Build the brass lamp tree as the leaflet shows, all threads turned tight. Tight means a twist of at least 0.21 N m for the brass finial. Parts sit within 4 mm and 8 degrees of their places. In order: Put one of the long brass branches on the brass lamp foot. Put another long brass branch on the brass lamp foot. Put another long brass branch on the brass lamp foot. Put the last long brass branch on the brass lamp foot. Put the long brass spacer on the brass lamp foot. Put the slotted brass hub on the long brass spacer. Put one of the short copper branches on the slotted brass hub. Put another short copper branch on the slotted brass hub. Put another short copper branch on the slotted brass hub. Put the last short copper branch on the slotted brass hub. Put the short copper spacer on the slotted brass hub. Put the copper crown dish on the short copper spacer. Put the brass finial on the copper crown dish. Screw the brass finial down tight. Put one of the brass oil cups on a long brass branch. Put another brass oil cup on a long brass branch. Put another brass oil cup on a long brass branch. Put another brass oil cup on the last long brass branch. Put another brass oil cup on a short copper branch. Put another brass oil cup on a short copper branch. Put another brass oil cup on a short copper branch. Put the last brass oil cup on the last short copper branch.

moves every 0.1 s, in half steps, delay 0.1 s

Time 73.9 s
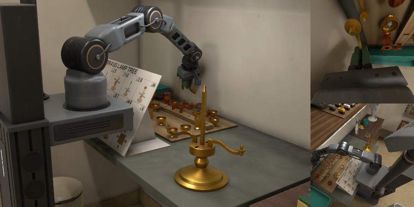C516 R540605691496588547412519456006e492522612

R564466376494520501500
R560468372494520501500
R557470369494520501500
R553472366494522501500
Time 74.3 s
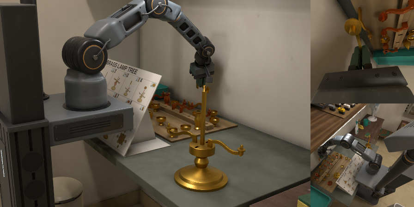C516 R554597662502590543406517470006e496506595

R549474368493522503500
R545474365493522503500
R541476365491522503500
R535478362491522503500
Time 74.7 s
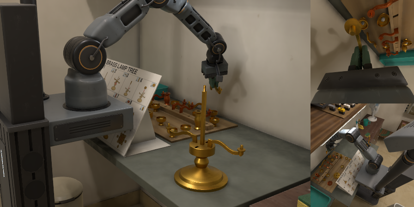C516 R564591635508592539402515484006e497498582

R531480361493524503500
R528480359493524503500
R524480358493524503500
R518482359493524505500
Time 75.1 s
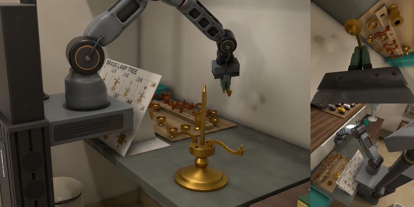C516 R570587606512594533401512500006e496493570

R514484356493524505500
R510484358495524505500
R504484355495524505500
R498486356493524505500
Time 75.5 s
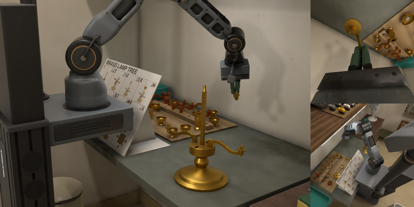C516 R572584577514595528402509517006e494490558

R492488355493524505500
R485490358495522503500
R480492355495522505500
R473494358495522505500
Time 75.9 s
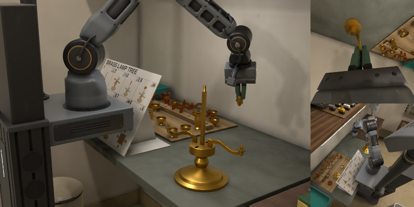C516 R570581551515596523405508530006e492488550

R469496360495524505500
R460498362497524506500
R454500365497522506500
R443504368495520505500
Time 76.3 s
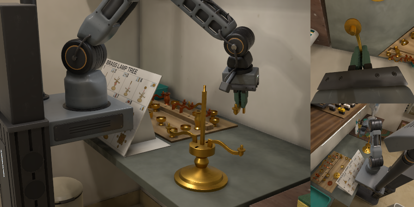C516 R563581519515597518412504547006e488488536

R435508373495520505500
R425516381497520506500
R417524392497520506500
R415536424497520506500
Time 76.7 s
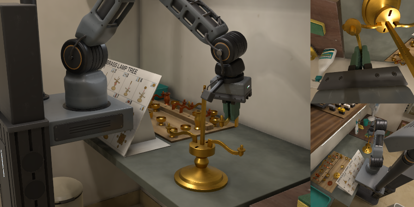C516 R548583493513598514420503559006e483489526

R417544459497516506500
R438544495499512506500
R461538514499508504500
R481522517
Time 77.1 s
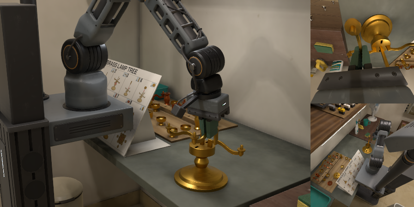C516 R534591486512599512426501567006e480488524

hold
hold
hold
R487502518
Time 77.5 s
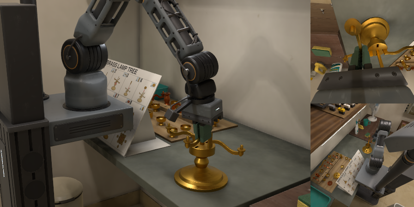C516 R532593488511599511427500568006e480488524

R472504538
R462508549
R464512547
R477518529
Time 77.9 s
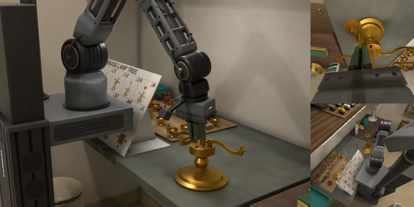C516 R526595496511599511427501568006e476484528

R490518511
R500512500
hold
hold
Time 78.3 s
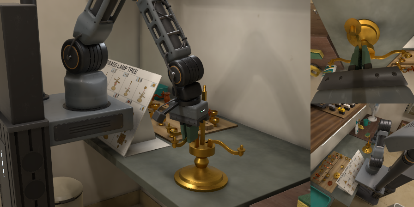C516 R525598498511599512427500568006e477485528

hold
hold
R500512500
R500524500
R500526500
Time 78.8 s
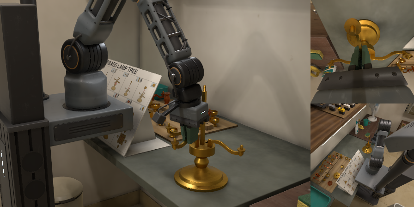C516 R525600498511599511427500568006e478486527

R500518500500502500512
hold
hold
hold
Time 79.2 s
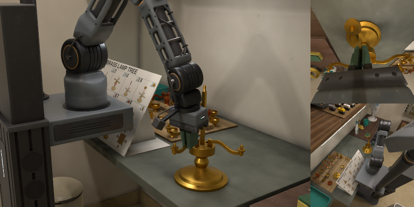C516 R525603498511599512427500569014e479487526

hold
hold
hold
hold
R500480500
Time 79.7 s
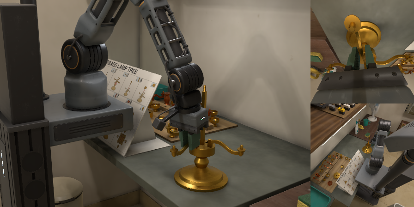C516 R525603498511599511427500569018e479487526

R498454500500500500517
R491422505500506500500
R486402514500514500500
R483388534502522500500
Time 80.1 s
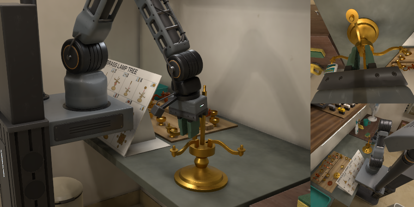C516 R523588499512599511431501572025e471480533

R481388560504528501500
R482402588504532501500
R487424611504536499500
R493452626506538499500
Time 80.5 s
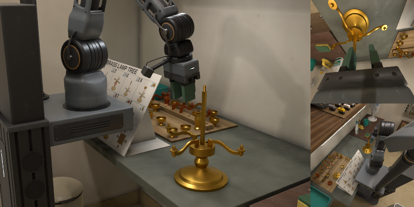C516 R520570513514598510446500584035e458473545

R495474635506540499500
R499492639506540499500
R502504642506542499500
R507516637506540499500
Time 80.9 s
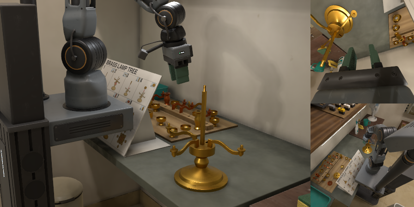C516 R519565540519598508472497596035e443470557

R510524631507540497500
R511528625507538497500
R512530621505538497500
R514532618505536497500
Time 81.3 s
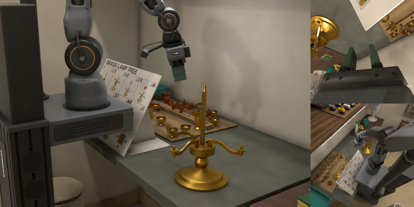C516 R521570570523597505503494600035e444470557

R515536614505534497500
R515540614505534497500
R519542614505536497500
R521544616505536495500
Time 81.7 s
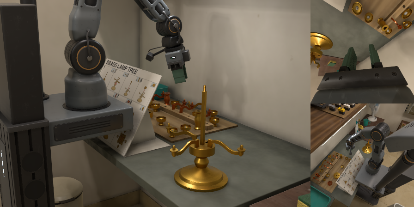C516 R525578593526597501527492596035e457472564

R524546621503536494500
R527550628503536494500
R529554628503536496500
R529556626503536496500
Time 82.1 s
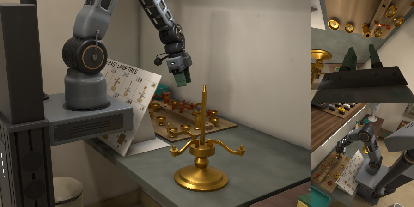C516 R530588618528596495551489585035e471480581

R531558626503536494500
R533558625503532494500
R536556623503530496500
R537554617503528496500
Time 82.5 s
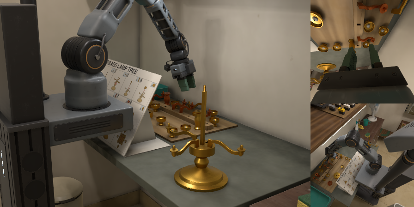C516 R536598640529595490567487573035e479492596

R536552609501524496500
R533550598501520496500
R531546588502516498500
R528542579502510498500
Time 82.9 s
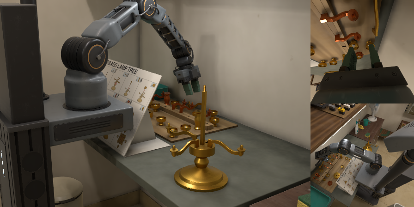C516 R544609664529595485579485559035e486518614

R528538571500506498500
R521536558
R516532541
R509520524
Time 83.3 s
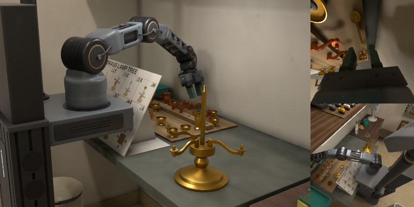C516 R549615675529594484581485556035e488534619

hold
hold
hold
R503504490502500500500
